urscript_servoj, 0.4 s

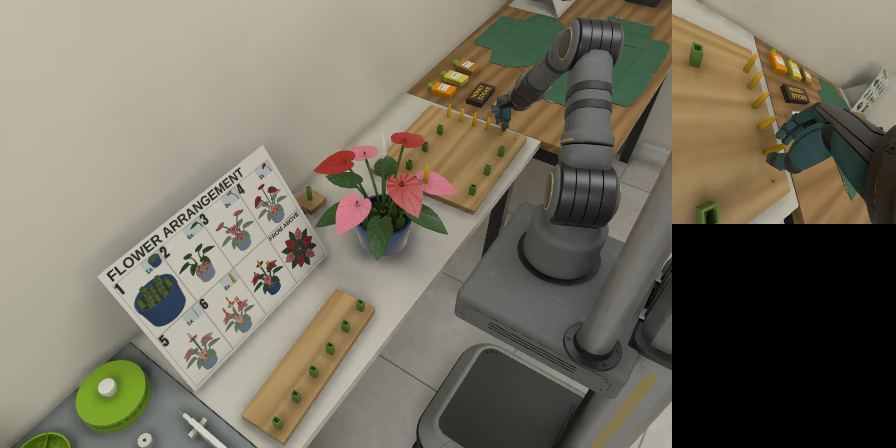R joints 65 48 9 95 32 2 -44, 368 -438 56, 0 0 -100, 66 -75 0, 22, tips 12 22 104, 17 56 105, 4 57 105. Torso joints 575. Base. Camera -40 738 980, 45 -51 -74, -79 -60 -7
servoj([1.1342, 0.8335, 0.1519, 1.6531, 0.5565, 0.0341, -0.7638])
rq_move(185)
set_thumb([0.012, 0.022, 0.104])
set_index([0.017, 0.056, 0.105])
set_middle([0.004, 0.057, 0.105])
set_torso([0.575])
set_base([0.000, 0.000, 0.0000])

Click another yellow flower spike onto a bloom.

servoj([1.1565, 0.8717, 0.1797, 1.6389, 0.5451, 0.0059, -0.7741])
rq_move(184)
